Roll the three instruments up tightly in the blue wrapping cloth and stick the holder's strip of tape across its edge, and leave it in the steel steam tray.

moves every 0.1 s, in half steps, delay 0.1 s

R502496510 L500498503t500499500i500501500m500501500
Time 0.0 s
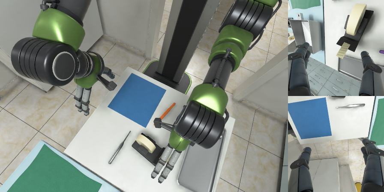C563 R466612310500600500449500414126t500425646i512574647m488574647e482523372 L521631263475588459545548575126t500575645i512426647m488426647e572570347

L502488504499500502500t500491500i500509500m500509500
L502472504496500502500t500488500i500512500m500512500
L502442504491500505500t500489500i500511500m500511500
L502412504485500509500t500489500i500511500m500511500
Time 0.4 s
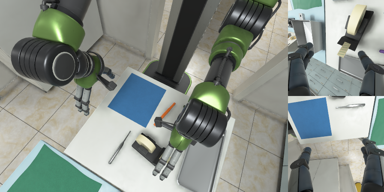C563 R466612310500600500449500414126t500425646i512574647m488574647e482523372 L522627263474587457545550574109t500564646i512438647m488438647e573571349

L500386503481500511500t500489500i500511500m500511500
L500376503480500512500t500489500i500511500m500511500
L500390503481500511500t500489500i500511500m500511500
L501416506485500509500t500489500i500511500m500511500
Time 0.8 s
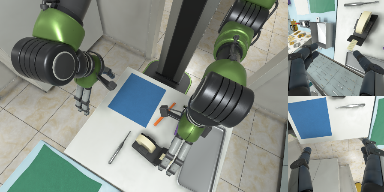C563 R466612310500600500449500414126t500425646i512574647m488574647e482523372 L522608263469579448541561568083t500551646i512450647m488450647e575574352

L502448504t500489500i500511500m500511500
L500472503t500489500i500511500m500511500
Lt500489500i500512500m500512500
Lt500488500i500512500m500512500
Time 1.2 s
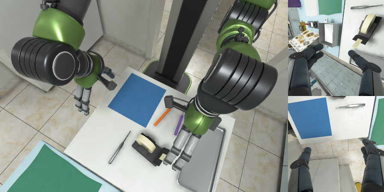C563 R466612310500600500449500414126t500425646i512574647m488574647e482523372 L522601263467577445540564566057t500537646i512464647m488464647e575575353

Lt500488500i500512500m500512500
R502496507 Lt500495499i500504499m500504499
Lt500484495i500513497m500513497
Lt500497499i500502499m500502499
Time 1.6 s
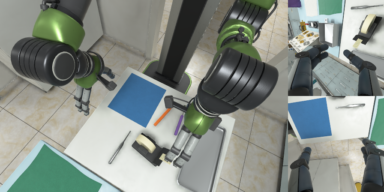C563 R466612310500600501449501414126t500425646i512574647m488574647e482524372 L522601263467577445540564566034t500525645i512475646m488475646e575575353

Lt500487496i500510498m500510498
Lt500503502i500498501m500498501
Lt500494499i500505499m500505499
L501498506t500506503i500497502m500497502
Li500498501m500498501
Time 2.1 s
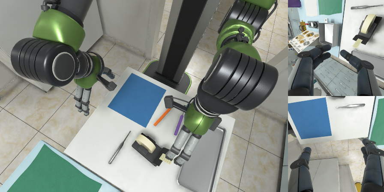C563 R466612310500600500449500414126t500425646i512574647m488574647e482525372 L522601263467577445540564566023t500519644i512479645m488479645e575575353

hold
hold
hold
B500500499
B501500491
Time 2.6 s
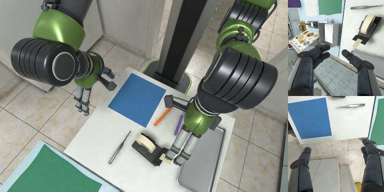C563 R466612310500600500449500414126t500425646i512574647m488574647e482525372 L522601263467577445540564566029t500523646i512478646m488478646e575575353

B503501478
B505502463
B507502450
B508501439
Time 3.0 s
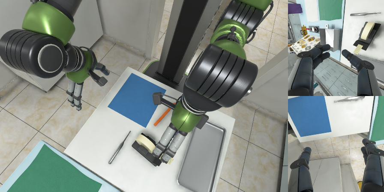C563 R459612315500600500444500417126t500425646i512574647m488574647e478525376 L511601265464577447543564563029t500524646i512478646m488478646e569575352

B509502432
B510502427
B510502425
B509502427
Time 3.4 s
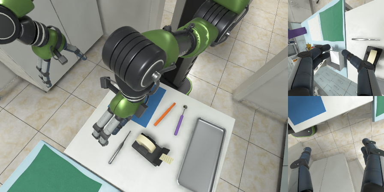C563 R430612338500600500427500432126t500425646i512574647m488574647e461525396 L470601278453577457556564552029t500524646i512478646m488478646e544575350

B508502433
B508502442
B507501452
B505501465
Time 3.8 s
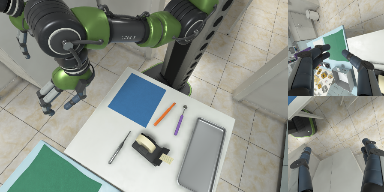C563 R412612360500600500416500445126t500425646i512574647m488574647e454525409 L441601295447577465564564542029t500524646i512478646m488478646e529575352

R508496506 B502501480
hold
hold
hold
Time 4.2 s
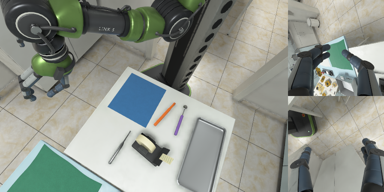C563 R406612370501600500413501451126t500425646i512574647m488574647e451524416 L431601302444577469567564537029t500524646i512478646m488478646e522575353

hold
hold
hold
hold
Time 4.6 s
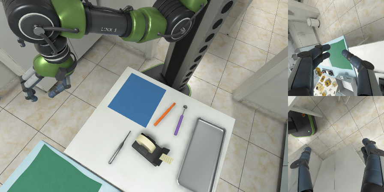C563 R407612370500600500413500451126t500425646i512574647m488574647e451524416 L431601302444577469567564538029t500524646i512478646m488478646e522575353

hold
hold
R508496506
R508504506e500518503 L502506501e495504496
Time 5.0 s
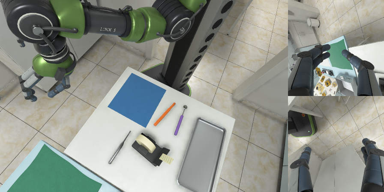C563 R406612370500600500413500451126t500425646i512574647m488574647e451524416 L431601302444577469567564538029t500524646i512478646m488478646e522575353

R505520507e500532503 L500522503e495520496
R505540507e502552504 L500540503e497538497
R505554507e505576507 L500556503e498550499
R505564507e507590508 L502564501e498554499
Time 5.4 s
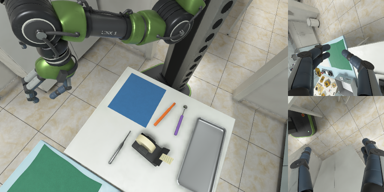C563 R407616370500600500413500451126t500425646i512574647m488574647e451528416 L431605302444577469567564538029t500524646i512478646m488478646e522578353

R508562506e505584507 L502564501e498554499
R506558505e503572503 L503558503e498554499
R506550505e500556500 L503552503e497552497
R505538507e494530495 L503540503e493550497
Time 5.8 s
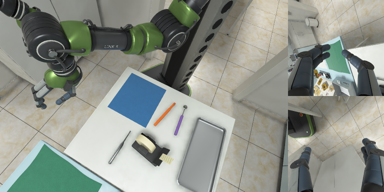C563 R406628370500600500413500451126t500425646i512574647m488574647e452544417 L431617302444577469567564538029t500524646i512478646m488478646e523591353

R505520507
hold
R508498506
hold
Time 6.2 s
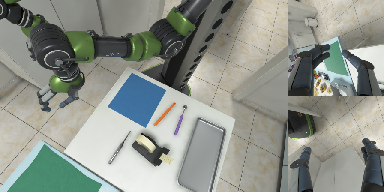C563 R406632370500600500413500451126t500425646i512574647m488574647e451545416 L431621302444577469567564538029t500524646i512478646m488478646e522595353

hold
hold
hold
Rt500507500i500493500m500493500 L514506501495506503500
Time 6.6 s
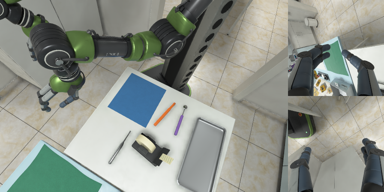C563 R407632370500600500413500451126t500425646i512574647m488574647e451545416 L431621302444577469567564538029t500524646i512478646m488478646e522595353

Rt500512500i500488500m500488500 L533510501489514507500
Rt500511500i500489500m500489500 L567520503484526510500
Rt500511499i500490499m500490499 L597526504480536509500
Rt500511500i500489500m500489500 L627536508476546501500
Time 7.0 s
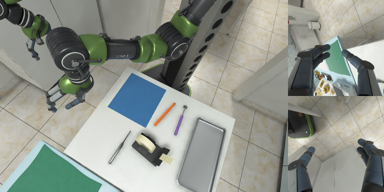C563 R406632370500600500413501451108t500437646i512562647m488562647e451544416 L438623302438573470568569527029t500524646i512478646m488478646e528599355

Rt500511500i500489500m500489500 L648540511475552493500
Rt500512500i500488500m500488500 L659542513477554481500
Rt500511500i500489500m500489500 L662542515480554471500
Rt500511500i500489500m500489500 L661542514482552462500
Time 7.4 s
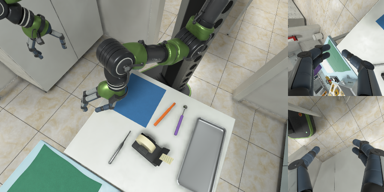C563 R407632370500600500413500451077t500453646i512546647m488546647e451545416 L466631304435574481576565492029t500524646i512478646m488478646e552611365

Rt500511500i500488500m500488500 L659544513485552455500
Rt500512500i500488500m500488500 L660544511487552449500
Rt500512500i500488500m500488500 L660544511491552444500
Rt500512500i500488500m500488500 L660544511494550441500
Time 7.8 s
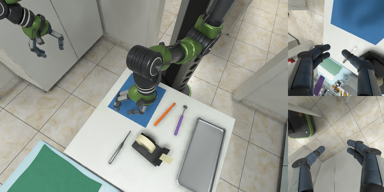C563 R407632370500600500413500451053t500465646i512534647m488534647e451545416 L490638306450586491583544465029t500524646i512478646m488478646e562613371

Rt500504499i500497499m500497499 L656544510496548438500
Rt500515496i500489497m500489497 L643542510499544440500
Rt500503500i500498500m500498500 L626536509502540447500
Rt500512497i500490498m500490498 L596526508503530458500
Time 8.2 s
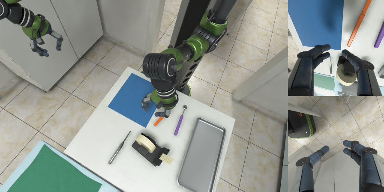C563 R407632370500600500413500451027t500479644i512523645m488523645e451545416 L520646308484599500578513439029t500524646i512478646m488478646e571614379

Rt500498501i500500501m500500501 L567518506501520470500
Rt500506498i500495499m500495499 L537510505499510482500
Rt500495502i500502501m500502501
Ri500502501m500502501 L503500503500502497500
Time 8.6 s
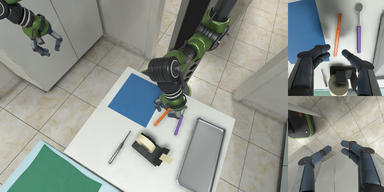C563 R407632370500600500413500451022t500481643i512520645m488520645e451545416 L528649308497600502574503432029t500524646i512478646m488478646e573614382

hold
hold
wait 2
L502510501
L502524501
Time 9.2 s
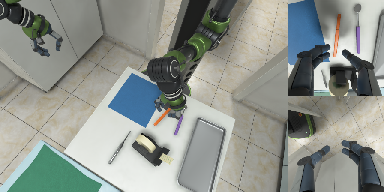C563 R407632370500600500413500451029t500477645i512522646m488522646e451545416 L528649308498600502573503432029t500524646i512478646m488478646e573614382

L500544503500502500500
L500556503
L500556503
L500550503
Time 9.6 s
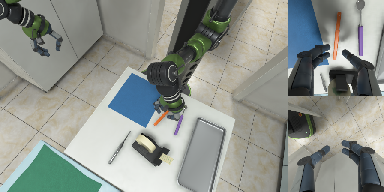C563 R407632370500600500413500451029t500477645i512522646m488522646e451545416 L528655308498600502573503432029t500524646i512478646m488478646e574614383

L500536503
L500526503
L500516503
L500512503
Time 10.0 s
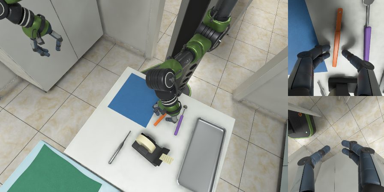C563 R407632370500600500413500451029t500477645i512522646m488522646e451545416 L528663308498600502573503431029t500524646i512478646m488478646e574614383

L500510503
hold
hold
L500506503t500497500i500504500m500504500
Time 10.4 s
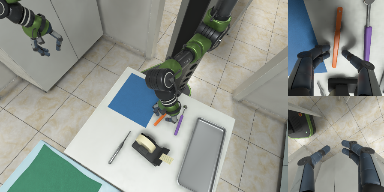C563 R407632370500600500413500451029t500477645i512522646m488522646e451545416 L528663308499600501573502431028t500523645i512478646m488478646e574614383

L500502503t500496500
Li500505500m500505500
Lt500496500i500505500m500505500
Lt500496500i500505500m500505500
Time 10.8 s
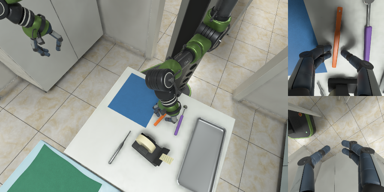C563 R407632370500600500413500451029t500477645i512522646m488522646e451545416 L528663308499600501573502431021t500520645i512482646m488482646e574614383

Li500505500m500505500
Lt500496500i500505500m500505500
Li500505500m500505500
Lt500497501i500505500m500505500
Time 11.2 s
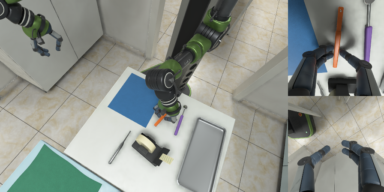C563 R407632370500600500413500451029t500477645i512522646m488522646e451545416 L528663308498600502573502431012t500517645i512487647m488487647e574614383

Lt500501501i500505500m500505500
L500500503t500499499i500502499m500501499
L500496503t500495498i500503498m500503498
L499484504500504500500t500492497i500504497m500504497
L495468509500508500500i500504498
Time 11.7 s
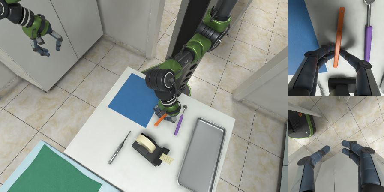C563 R407632370500600500413500451029t500477645i512522646m488522646e451545416 L528663308498600502573502431010t500517645i512490647m488490647e574614383

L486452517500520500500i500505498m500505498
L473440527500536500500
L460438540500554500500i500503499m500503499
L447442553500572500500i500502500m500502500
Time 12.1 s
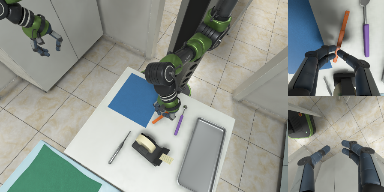C563 R407632370500600500413500451029t500477645i512522646m488522646e451545416 L526656310499600502565502424000t500510643i512493645m488493645e575614384

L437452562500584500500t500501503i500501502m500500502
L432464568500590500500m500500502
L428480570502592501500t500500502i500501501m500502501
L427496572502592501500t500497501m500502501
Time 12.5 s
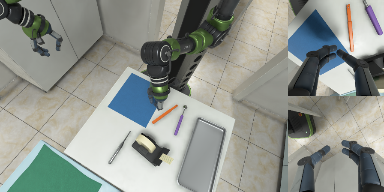C563 R407632370500600500413500451029t500477645i512522646m488522646e451545416 L516648320500600502525502403000t500510645i512494646m488494646e579614386

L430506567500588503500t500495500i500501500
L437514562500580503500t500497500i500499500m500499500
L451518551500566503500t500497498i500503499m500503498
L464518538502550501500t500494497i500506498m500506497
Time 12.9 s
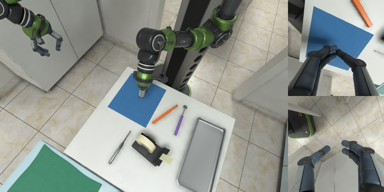C563 R407632370500600500413500451029t500477645i512522646m488522646e451545416 L504648331502600502473502404000t500507646i512495646m488495647e582613386

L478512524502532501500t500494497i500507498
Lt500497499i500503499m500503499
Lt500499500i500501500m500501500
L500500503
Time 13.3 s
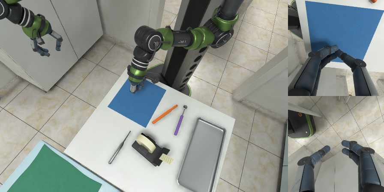C563 R407632370500600500413500451029t500477645i512522646m488522646e451545416 L499650336502600502451502413000t500506644i512497646m488497646e583613386

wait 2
Lt500498499
L503498500
L511496493500492500500t500502500i500497500m500497500
L521490484500482500500t500510500i500489500m500489500
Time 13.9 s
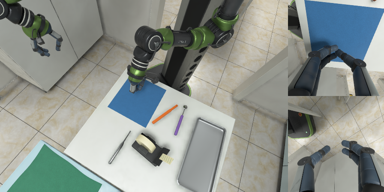C563 R407632370500600500413500451029t500477645i512522646m488522646e451545416 L499650336501600502452503413000t500507645i512496646m488496646e583613386

L538486469500464500500t500514500i500484500m500484500
L552482455500446500500t500513500i500486500m500486500
L568482442500428500500
L577484431500414500500
